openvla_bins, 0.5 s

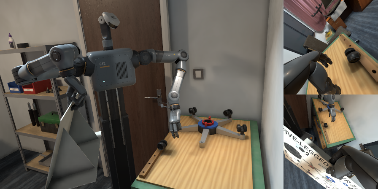R -302 50 876, -40 90 17, 90 35 26, 0, tips 17 40 123, 24 53 125, 6 53 124, -14 43 56. L 215 232 1245, 30 93 21, 29 -30 91, 72, tips 17 -2 123, 28 -91 125, 6 -91 125, -13 -40 66. Base. Camera 1545, -10 -96 -28

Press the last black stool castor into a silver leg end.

128 128 128 128 128 128 0 128 128 128 128 128 128 128 128 128 128 128 128 64 145 121 131 190 140 192 128 128 128 128 128 128 128 128 128 128 128 128 128 128 128
